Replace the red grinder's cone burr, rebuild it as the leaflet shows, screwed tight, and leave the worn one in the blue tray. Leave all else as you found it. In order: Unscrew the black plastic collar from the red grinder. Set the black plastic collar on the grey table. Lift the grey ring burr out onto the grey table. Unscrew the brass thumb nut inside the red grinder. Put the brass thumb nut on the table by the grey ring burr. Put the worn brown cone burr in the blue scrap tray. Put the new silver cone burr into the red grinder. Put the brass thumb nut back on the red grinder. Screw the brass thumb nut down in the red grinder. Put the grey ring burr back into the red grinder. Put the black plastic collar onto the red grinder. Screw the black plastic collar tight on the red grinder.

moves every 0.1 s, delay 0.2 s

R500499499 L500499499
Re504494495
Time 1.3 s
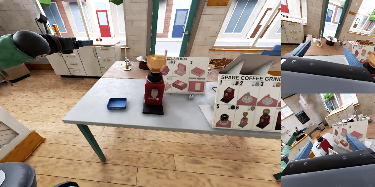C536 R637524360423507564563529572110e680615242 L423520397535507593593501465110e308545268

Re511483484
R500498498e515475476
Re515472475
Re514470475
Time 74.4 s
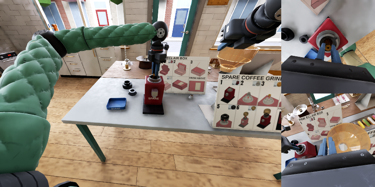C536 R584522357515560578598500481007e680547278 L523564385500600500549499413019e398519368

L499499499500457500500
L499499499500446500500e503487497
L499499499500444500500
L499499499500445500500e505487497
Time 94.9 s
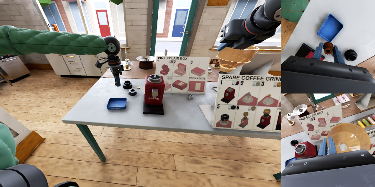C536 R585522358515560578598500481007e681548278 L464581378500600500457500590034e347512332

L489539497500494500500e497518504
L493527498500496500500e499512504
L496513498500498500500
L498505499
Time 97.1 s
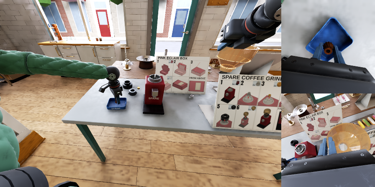C536 R585522358515560578598500481007e681547278 L459615377500600500447500585034e344526335

L500502499500500500510
hold
hold
hold
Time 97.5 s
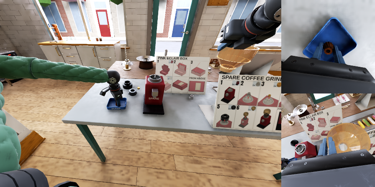C536 R585522358515560578598500481007e681547278 L459620377500600500447500585034e344532336

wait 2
L500493499
L500486499
L500478499
L500473499500500500512
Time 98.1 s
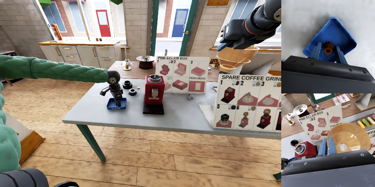C536 R585522358515560578598500481007e681547278 L459619377500600500447500585044e344532336

L500463499500501500500e501487497
L500454499500503500500e502483496
L501445499500504500500e501481495
L501441499500504500500e501482495
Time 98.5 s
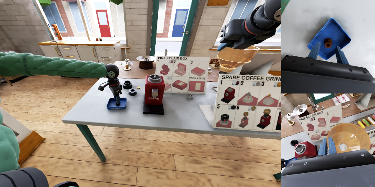C536 R585522358515560578598500481007e681547278 L459608377500600500448500585056e343528334

L500440499500504500500e504481496
L501440499500505501500e506480498
L508441500500505501500e511478503
L517446501500505500500e520475510
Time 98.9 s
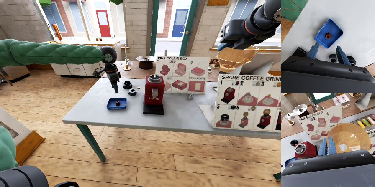C536 R585522358515560578598500481007e681547278 L459585377500600500453500588056e342521330

L532457503500505500500e531472520
L546469505500506500500e542471529
L556485506500505500500e550476535
L560493507500505500500e554479536
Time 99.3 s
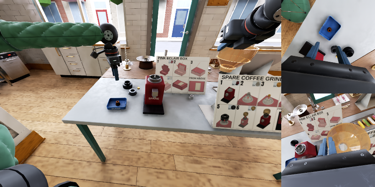C536 R585522358515560578598500481007e681548278 L466564378500600501459499591056e348511332

L560498506500504500500e556483535
L559499506500504500500e557485533
L559499506500504499500e557489531
L558498506500505499500e557492528
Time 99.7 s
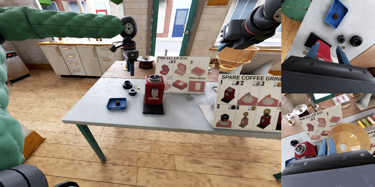C536 R585523358515560578598500481007e680547278 L489560381500600500466500594056e368501344

L558499506501505499500e558494526
L558500506501504500500e559496524
L558503507501504499500e559499523
L557506507500504499500e559504522
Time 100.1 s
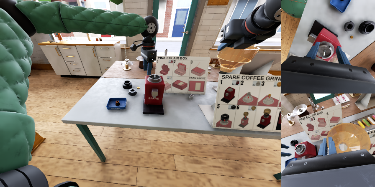C536 R584522357515560578598500481007e680547278 L513560383500600500472500596056e390495355

L555513507500505499500e558508521
L552519506501505500500e556513519
L549526506501504499500e554517518
L549530506500504499500e554521517
